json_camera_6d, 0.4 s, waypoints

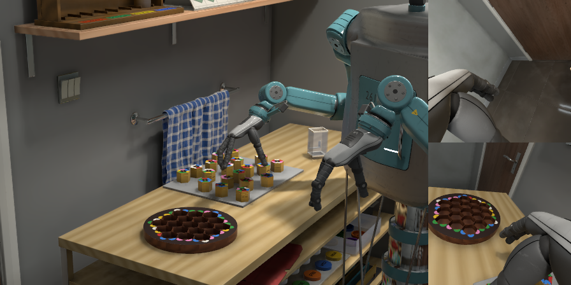R 84 59 1993, 8 99 -9, -97 5 -24, 96, tips 15 -12 123, 21 106 124, 4 106 125. L 245 106 1391, 0 96 29, 89 -13 44, 96, tips 15 12 123, 21 -106 124, 4 -106 125. Base. Camera 767, 0 -96 -29
{"right": {"position": [0.084, 0.059, 1.993], "rotation": [0.229, -0.102, -0.968, -0.970, 0.054, -0.236], "gripper": 0.096, "thumb": [0.015, -0.012, 0.123], "index": [0.021, 0.106, 0.124], "middle": [0.004, 0.106, 0.125]}, "left": {"position": [0.245, 0.106, 1.391], "rotation": [-0.461, -0.263, 0.848, 0.888, -0.133, 0.441], "gripper": 0.096, "thumb": [0.015, 0.012, 0.123], "index": [0.021, -0.106, 0.124], "middle": [0.004, -0.106, 0.125]}, "base": [0.000, 0.000, 0.000]}

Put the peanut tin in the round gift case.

{"right": {"position": [0.130, -0.008, 2.142], "rotation": [0.175, 0.277, -0.945, -0.985, 0.050, -0.168], "gripper": 0.096, "thumb": [0.015, -0.012, 0.123], "index": [0.021, 0.106, 0.124], "middle": [0.004, 0.106, 0.125]}, "left": {"position": [0.245, 0.106, 1.391], "rotation": [-0.461, -0.262, 0.848, 0.888, -0.133, 0.441], "gripper": 0.096, "thumb": [0.015, 0.012, 0.123], "index": [0.021, -0.106, 0.124], "middle": [0.004, -0.106, 0.125]}, "base": [0.000, 0.000, 0.001]}
